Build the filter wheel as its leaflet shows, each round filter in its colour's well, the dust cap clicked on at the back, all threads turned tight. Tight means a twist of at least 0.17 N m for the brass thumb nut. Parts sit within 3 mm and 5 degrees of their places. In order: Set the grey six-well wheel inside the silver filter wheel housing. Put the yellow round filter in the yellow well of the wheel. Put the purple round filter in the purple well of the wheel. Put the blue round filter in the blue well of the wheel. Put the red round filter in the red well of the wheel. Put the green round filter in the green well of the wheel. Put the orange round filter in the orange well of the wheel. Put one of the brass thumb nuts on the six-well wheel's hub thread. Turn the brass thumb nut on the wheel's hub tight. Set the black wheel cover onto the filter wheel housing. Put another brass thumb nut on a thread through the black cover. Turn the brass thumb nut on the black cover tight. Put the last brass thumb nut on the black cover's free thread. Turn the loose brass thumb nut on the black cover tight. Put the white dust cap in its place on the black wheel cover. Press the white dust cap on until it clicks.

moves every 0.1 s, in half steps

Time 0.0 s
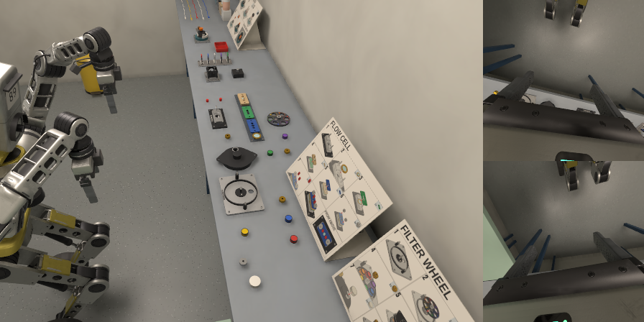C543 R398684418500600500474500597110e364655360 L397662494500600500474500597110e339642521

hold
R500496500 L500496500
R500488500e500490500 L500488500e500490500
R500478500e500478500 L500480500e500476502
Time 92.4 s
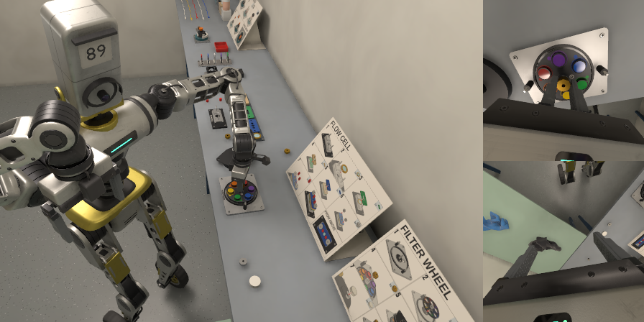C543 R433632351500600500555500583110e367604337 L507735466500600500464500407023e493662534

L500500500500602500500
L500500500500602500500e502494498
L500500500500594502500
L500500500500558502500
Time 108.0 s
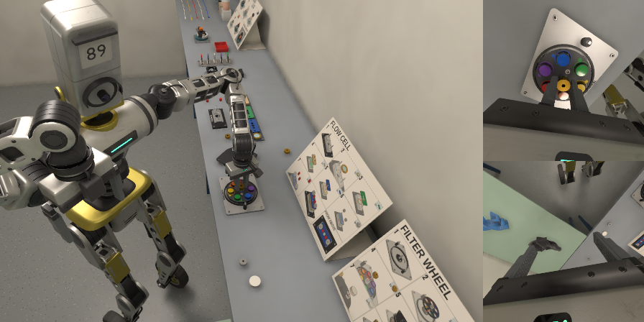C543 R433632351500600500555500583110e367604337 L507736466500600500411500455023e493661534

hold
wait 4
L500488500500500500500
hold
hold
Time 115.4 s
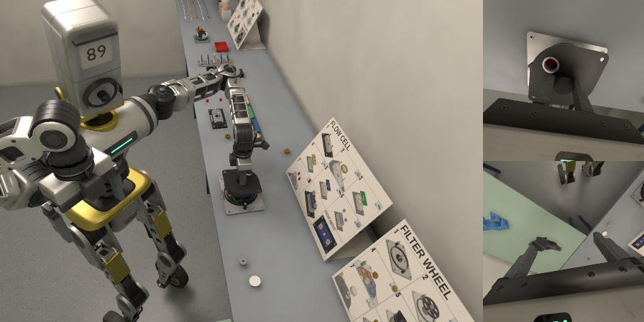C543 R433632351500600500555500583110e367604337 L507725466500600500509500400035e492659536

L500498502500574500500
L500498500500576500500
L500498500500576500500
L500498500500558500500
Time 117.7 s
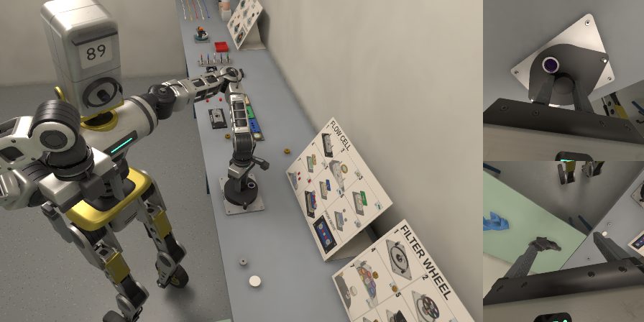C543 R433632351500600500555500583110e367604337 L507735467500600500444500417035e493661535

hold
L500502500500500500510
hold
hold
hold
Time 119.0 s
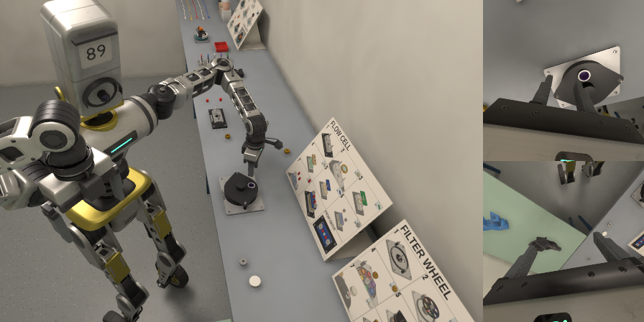C543 R433632351500600500555500583110e367604337 L520727482500600500469500405041e485655543

L557500569500466500500
L557500569502466500500
L559500569502466500500
L559500569500464498500
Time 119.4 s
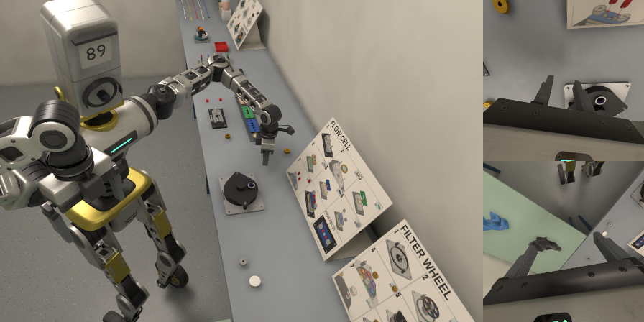C543 R433632351500600500555500583110e367604337 L533727497499600500495500400038e482654545

L557500569500464498500
L557500569500466500500
L559500567500466500500
L559500567502464498500
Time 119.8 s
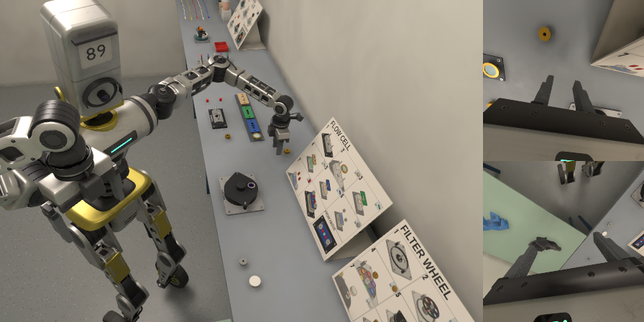C543 R433632351500600500555500583110e367604337 L545727513499600499523500403038e483655544

L557500567502466498500
L553500564500468500500
L543510551500474500500
L526526530500484498500
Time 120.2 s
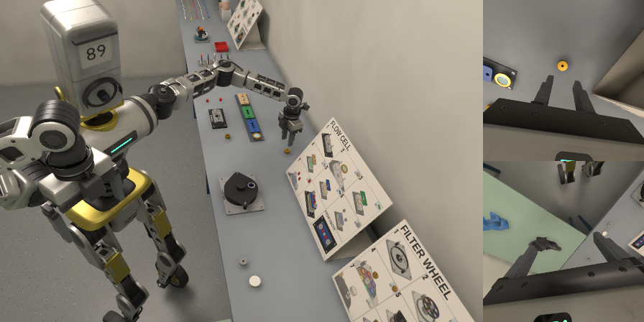C543 R433632351500600500555500583110e367604337 L557728526499600500545500411038e488657540

L512528514502472498500
L503514505502438500500e507498497
L500504500500412500500e502494498
L500500500500406500500
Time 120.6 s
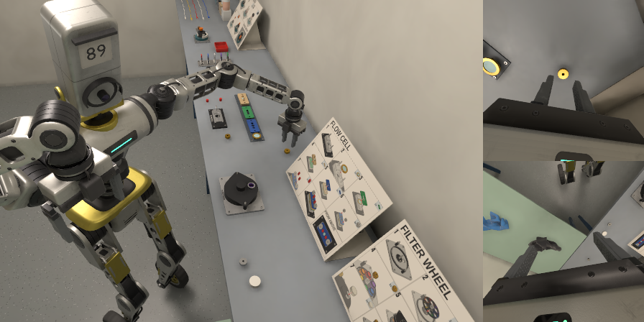C543 R433632351500600500555500583110e367604337 L558731528500600500578500437038e490657539

L500500502502406500500
L500500500502404500500
L500500498500426500500
L500500498500466500500
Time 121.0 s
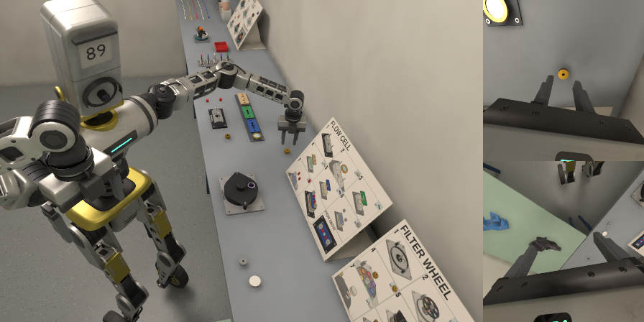C543 R433632351500600500555500583110e367604337 L558732528500600500600500499038e490658539

L500500500500492500500
hold
hold
hold
L498520500
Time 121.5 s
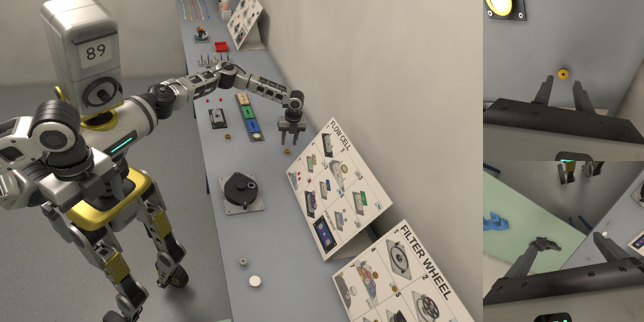C543 R433632351500600500555500583110e367604337 L558732528500600500600500502038e490658539

L498540500
L500544500
L502538500
L500532500
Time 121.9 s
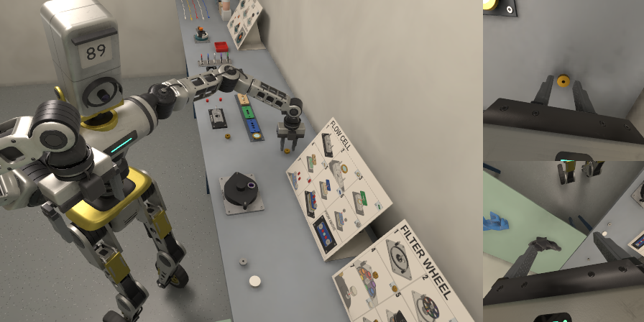C543 R433632351500600500555500583110e367604337 L558741528500600500600500502038e491660537

L500526500
L500516502
hold
hold
hold
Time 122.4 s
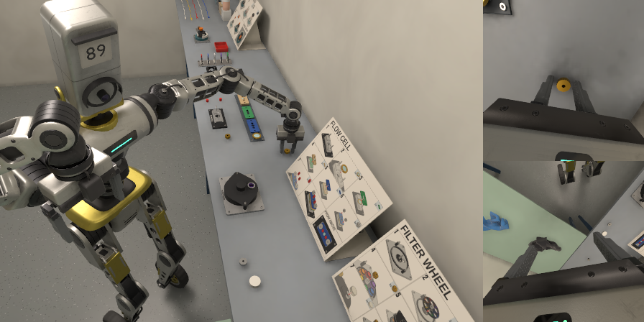C543 R433632351500600500555500583110e367604337 L558744528500600500600500502038e492661536

L500498500500498500462
hold
hold
hold
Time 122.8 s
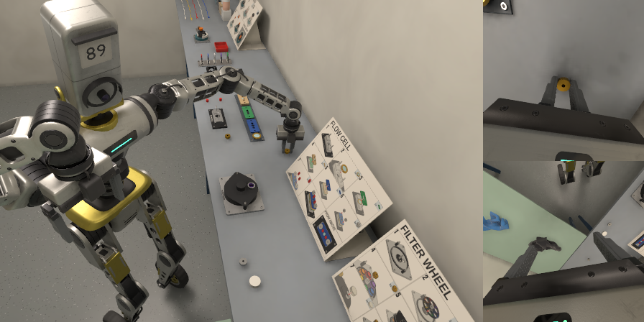C543 R433632351500600500555500583110e367604337 L558744528500600500600500503023e492661536

L500486498
L500462498
L489438492500496500500
L473420480500488500500
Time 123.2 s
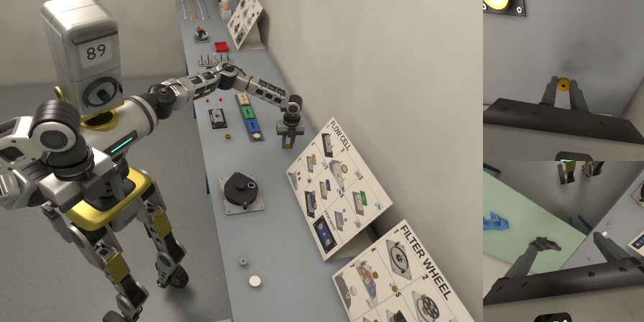C543 R433632351500600500555500583110e367604337 L556734527500600500600500505023e490659538

L454430465500478500500
L436460453500468500500
L427484445500464502500
L425496443498462502500e468490524
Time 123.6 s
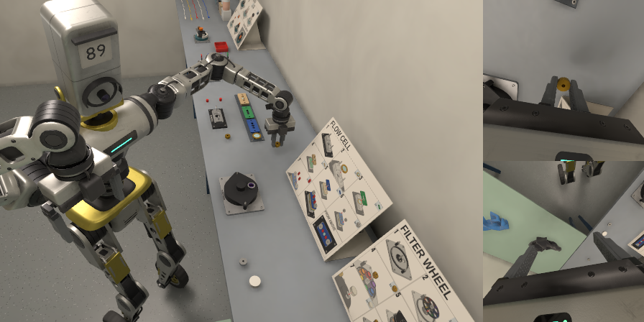C543 R433632351500600500555500583110e367604337 L542725516500600500596500529023e480653546

L424500441498462502500e471494520
L424502441500462502500e478494515
L423502443500462500500e482494512
L425502443500462500500e484498510
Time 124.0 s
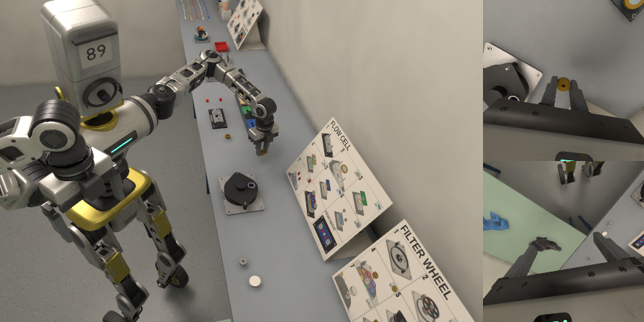C543 R433632351500600500555500583110e367604337 L526726503501600500583499555023e475652550

L425500443500462502500
L426500441500462502500
L425500443500462502500
L429500445498464500500
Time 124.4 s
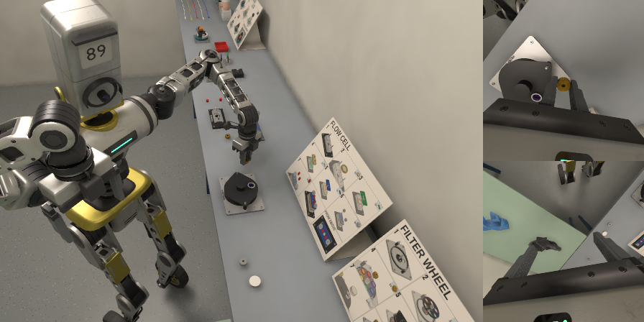C543 R433632351500600500555500583110e367604337 L509726490500600500564500576023e474652550

L443510458498470500500
L467528477500482502500
L487530490
hold
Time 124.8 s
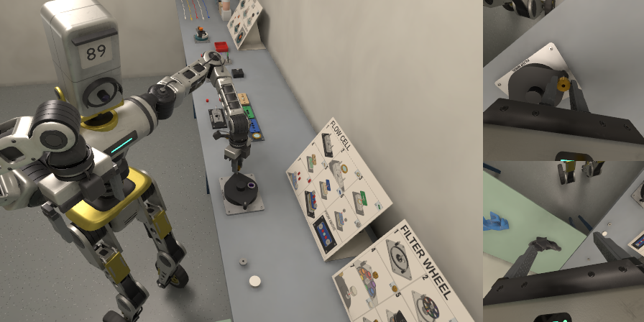C543 R433632351500600500555500583110e367604337 L503730485500600500556500583023e476652548

L500502500
hold
hold
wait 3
L502502500
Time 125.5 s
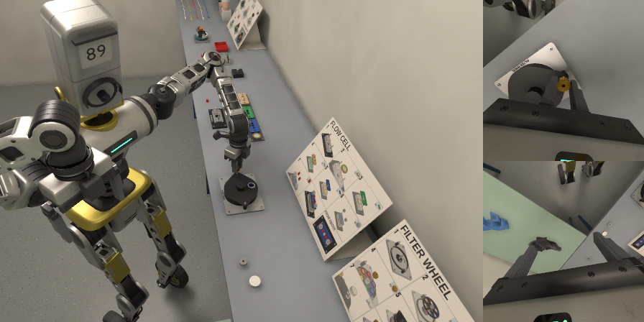C543 R433632351500600500555500583110e367604337 L503730485500600500556500583023e477652548

L502506500
L500510500
L500514500
L500516500
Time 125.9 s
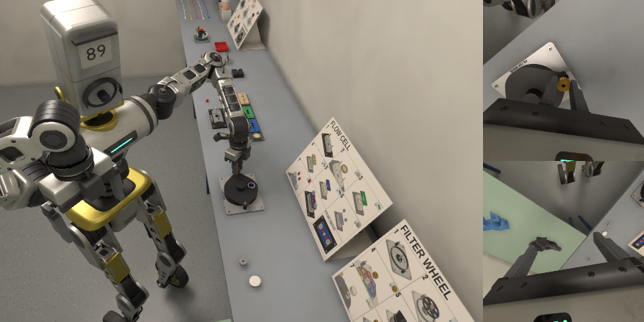C543 R433632351500600500555500583110e367604337 L503733486500600500556500583023e477653548

L498514500
L500508500
hold
hold
hold
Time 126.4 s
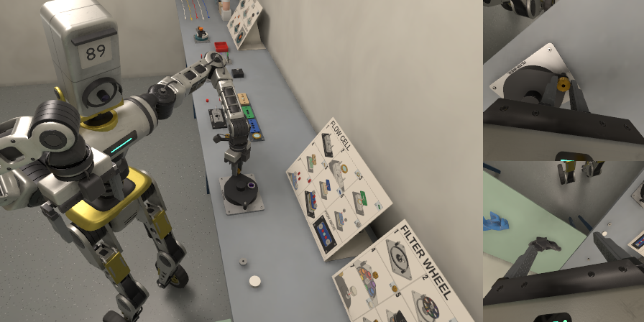C543 R433632351500600500555500583110e367604337 L503734486500600500556500583023e478653548

L502502500500542498500
L502502500500586500500
L502502500500602500500
L500502500498604500500
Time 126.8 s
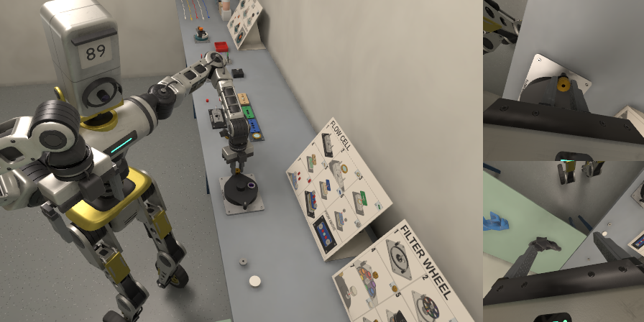C543 R433632351500600500555500583110e367604337 L503734486500600500593500537023e478653548

L500502500498604500500
L500502500500602500500
L500502500500602500500
L500502500500604500500
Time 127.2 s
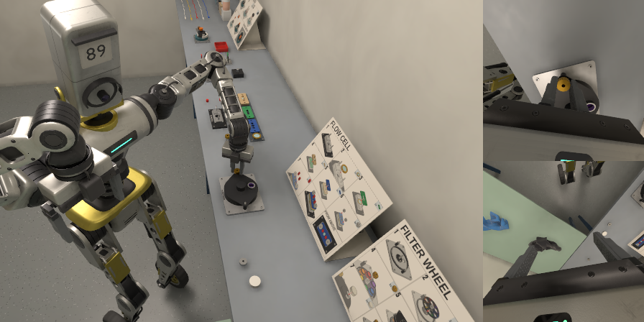C543 R433632351500600500555500583110e367604337 L503734486500600500592500461023e478652548

L500502500500604500500
L500502500500604500500
L500502500500602500500
Re498500500 L500502500500602500500e500508500
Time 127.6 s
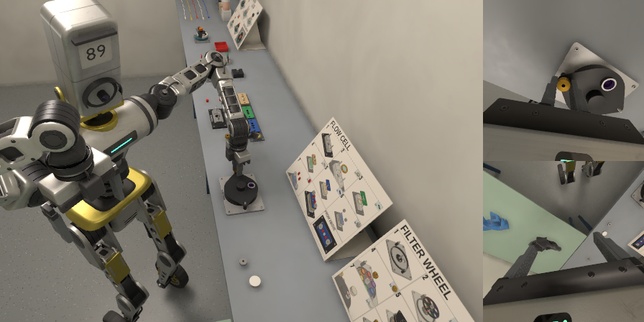C543 R433632351500600500555500583110e367604337 L503734486500600500539500408023e478652547

L500502500500604500500
L500502500500604500500
L500502500500602500500
L500502500500602502500
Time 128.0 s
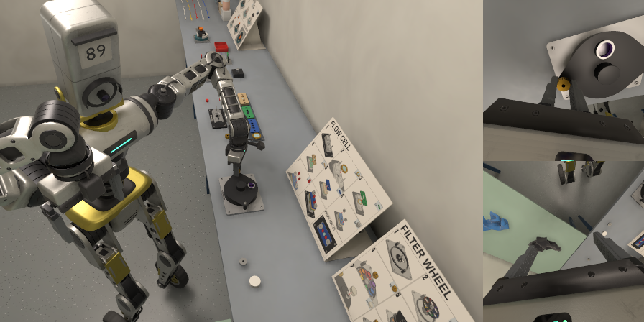C543 R433632351500600500555500583110e367604337 L503734485500600500462500407023e478653548

L500502500500602502500
L500502500500596500500
L500502500500560500500
hold
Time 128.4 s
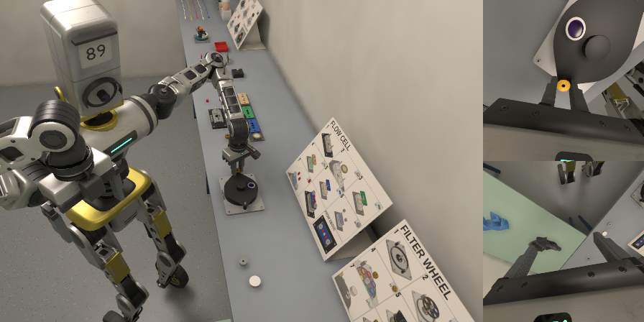C543 R433632351500600500555500583110e367604337 L503734485500600500419500441023e478653547

hold
L500502500500500500500
L500502500500500500510
hold
hold
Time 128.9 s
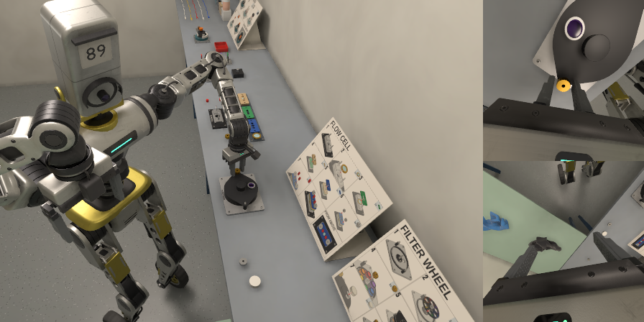C543 R433632351500600500555500583110e367604337 L503735485500600500419500441033e478653547

hold
L500500500500492500500
L500500500500456500500
L500500500500416500500
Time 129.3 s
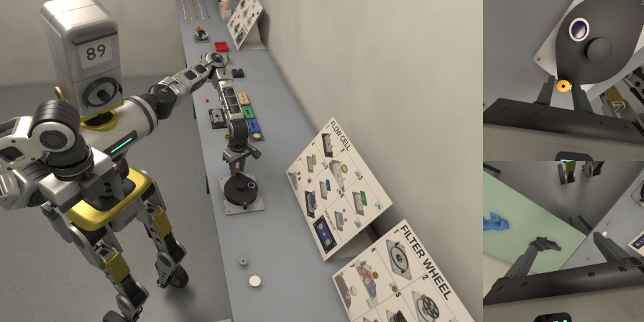C543 R433632351500600500555500583110e367604337 L503735485500600500428500430033e478653547

L500500502500398500500
L500500502500394500500
L500500500500394500500
L500500498500394500500
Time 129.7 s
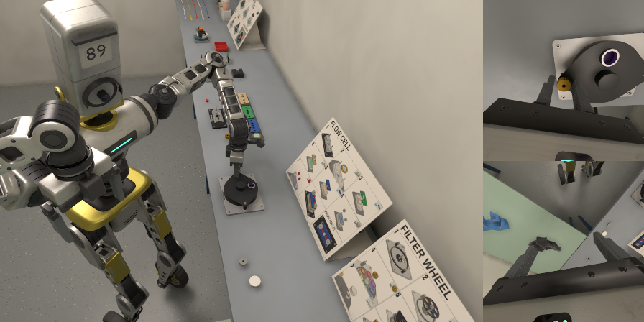C543 R433632351500600500555500583110e367604337 L503735486500600500499500400033e478652547

L500500500500394500500
L500500500500394500500
L500500500500394500500
L500500500500396500500e500506502
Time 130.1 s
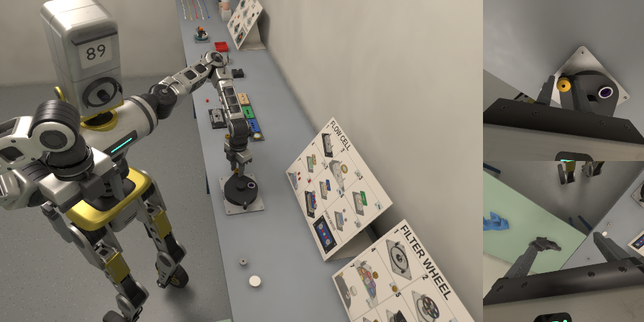C543 R433632351500600500555500583110e367604337 L503735486500600500572500430033e478652547

L500500500502396500500
L500500500502394500500
L500500500500394500500
L500500500500394500500
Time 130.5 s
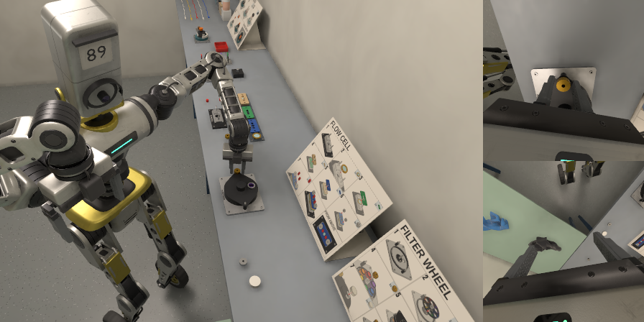C543 R433632351500600500555500583110e367604337 L503735485500600500600500503033e478653548

L500500500500394500500
L500500500500394500500
L500500500500394500500
L500500500500394500500
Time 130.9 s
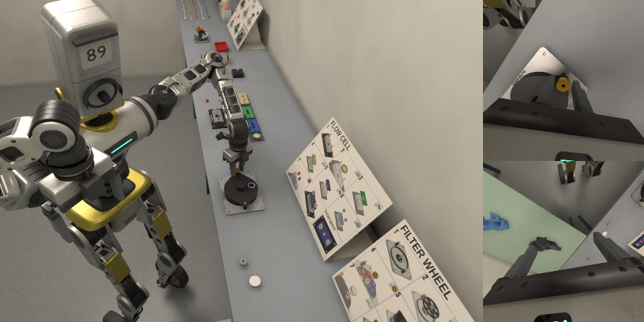C543 R433632351500600500555500583110e367604337 L503735486500600500567500574033e478653548

L500500500500396500500
L500500500500396500500
L500500500500394500500
Re500500498 L500500500500394500500e498508502
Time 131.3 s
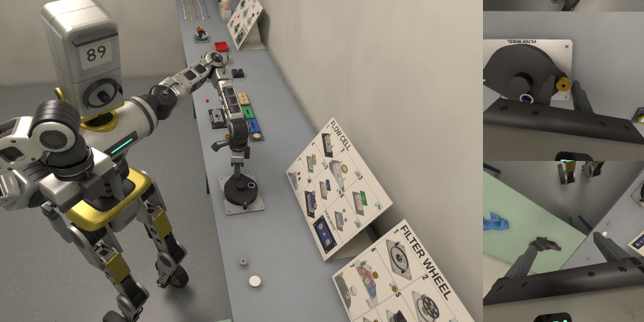C543 R433632351500600500555500583110e367604337 L503735486500600500493500600033e478653548

L500500500500394500500
L500500498500394500500
L498502500502394500500
L500500500500394500500
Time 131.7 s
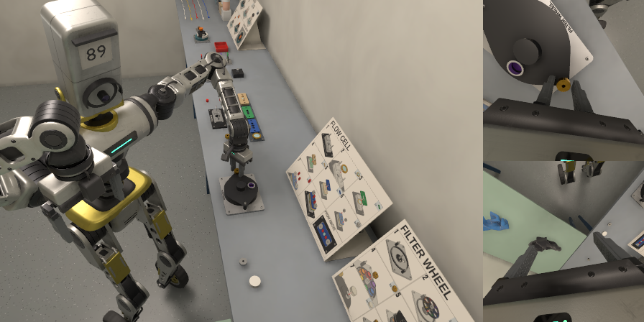C543 R433632351500600500555500583110e367604337 L503735485500600500423500564033e478654548

L500500500500394500500
L500500502500402500500
L500500500500440500500
L500500500500480500500
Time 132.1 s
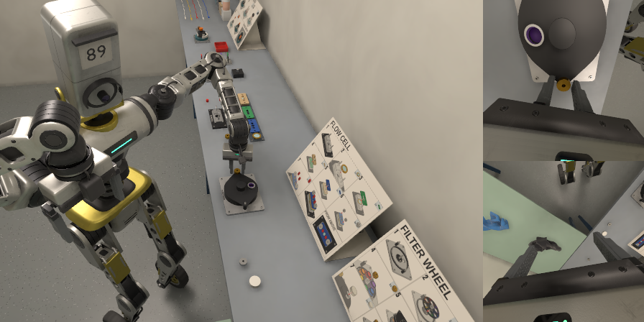C543 R433632351500600500555500583110e367604337 L503735486500600500400500503033e478653548

hold
L500500500500500500467
hold
hold
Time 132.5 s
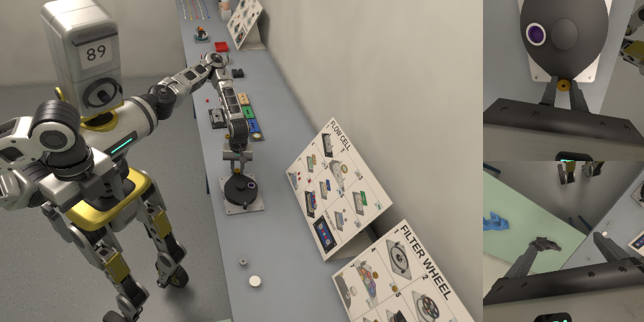C543 R433632351500600500555500583110e367604337 L503735486500600500400500502024e478653548

hold
L500500500500508500500
L500500500500544500500
L500500500500584500500
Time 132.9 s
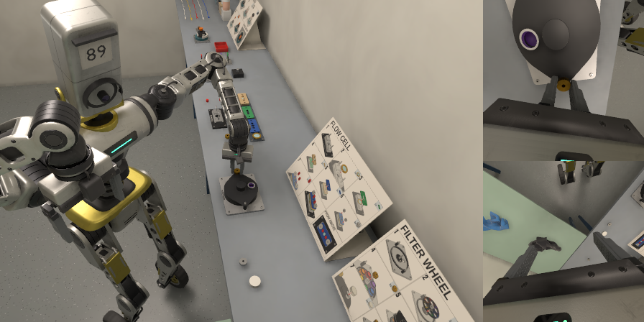C543 R433632351500600500555500583110e367604337 L503735486500600500403500525024e478653548

L500500500500602500500
L500500500500606500500
L500500500500606500500
L500500500500606500500
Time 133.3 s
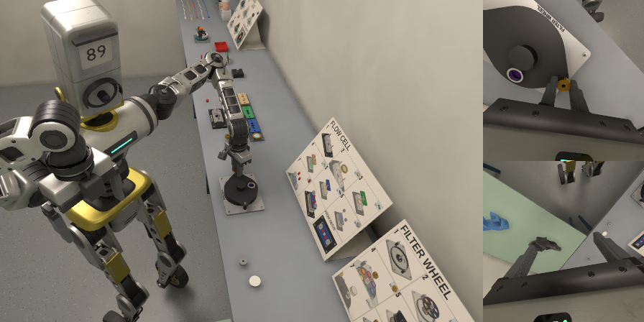C543 R433632351500600500555500583110e367604337 L503735486500600500451500587024e478653548

L500500500500606500500
L500500500500604500500
L500500500500604500500
L500500500500606502500
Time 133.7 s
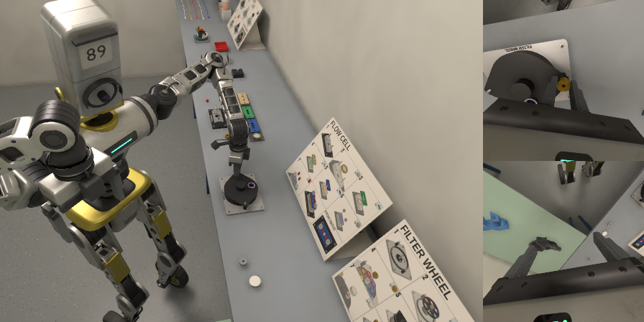C543 R433632351500600500555500583110e367604337 L503735485500600500528500596024e478653547

Re500500498 L500500500500606502500e498506502
L500500500500606500500
L500500500500606500500
L500500500500606500500
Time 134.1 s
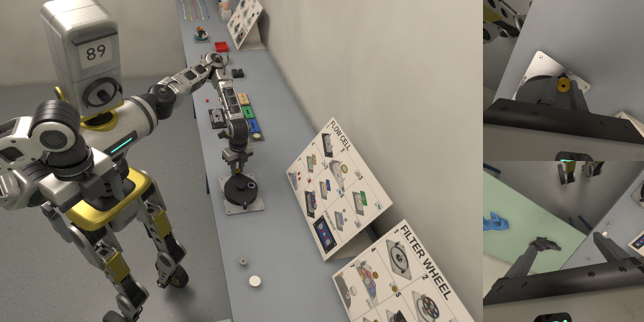C543 R433632351500600500555500583110e367604337 L503735485500600500589500546024e478653548

L500500500500606500500
L500500500500604500500
L500500500500604500500
L500500500500606502500
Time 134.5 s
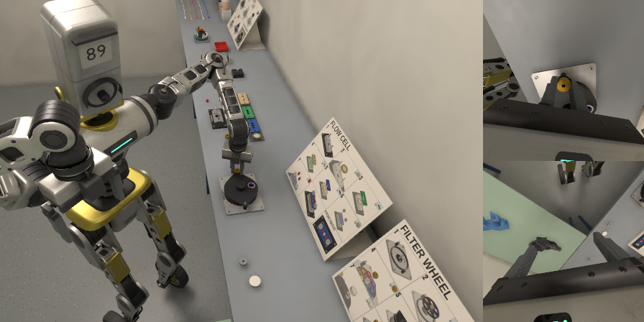C543 R433632351500600500555500583110e367604337 L503735485500600500595500469024e478653547

L500500500500606502500
L500500500500606500500
L500500500500606500500
L500500500500606502500
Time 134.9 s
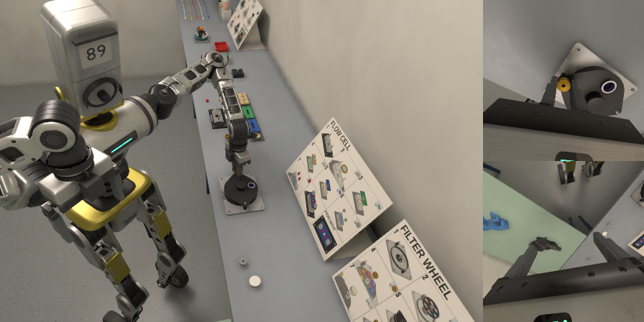C543 R433632351500600500555500583110e367604337 L503735485500600500543500410024e478653547

L500500500500606502500
L500500500500606500500
L500500500500604500500
L500500500500604500500
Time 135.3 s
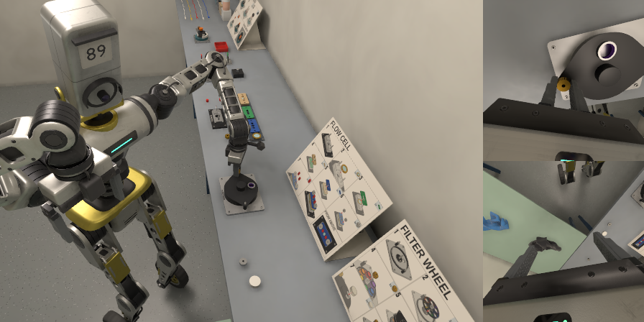C543 R433632351500600500555500583110e367604337 L503735486500600500465500406024e479652547

Re498500500 L500500500500606500500e496506501
L500500500500600500500
L500500500500562500500
hold
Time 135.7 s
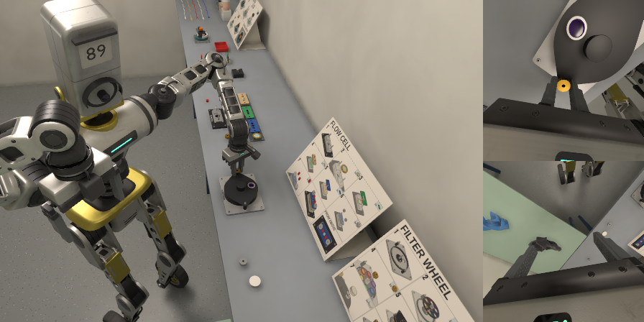C543 R433632351500600500555500583110e367604337 L503735486500600500420500440024e478653547

hold
hold
L500500500500500500510
hold
hold
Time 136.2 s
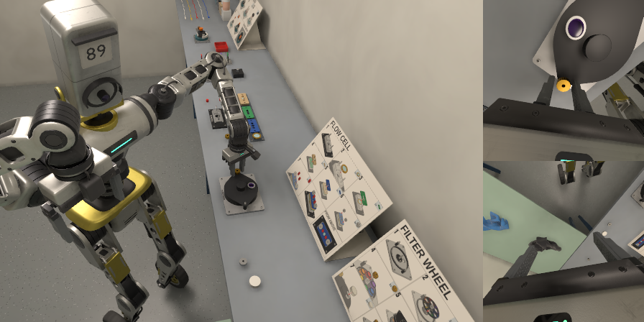C543 R433632351500600500555500583110e367604337 L503735486500600500420500440034e478653547

hold
L500500500500476500500
L500500500500434500500
L500500500500404500500
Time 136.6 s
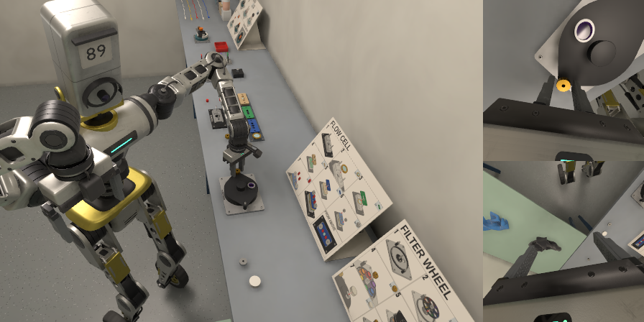C543 R433632351500600500555500583110e367604337 L503735486500600500436500423034e478653547

L500500500500396500500
L500500500500394500500
L500500500500394500500
L500500500500394500500
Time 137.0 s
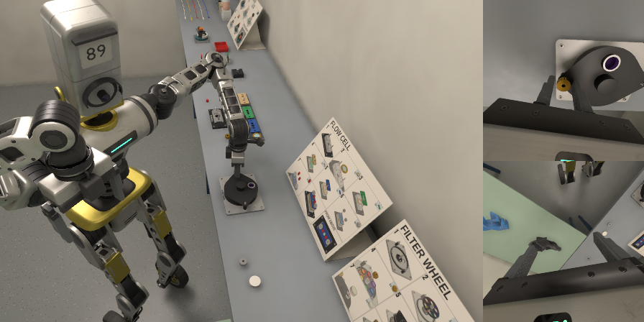C543 R433632351500600500555500583110e367604337 L503735486500600500510500401034e478653547

L500500500500394500500
L500500500500396500500
L500500500500396500500
L500500500500394500500
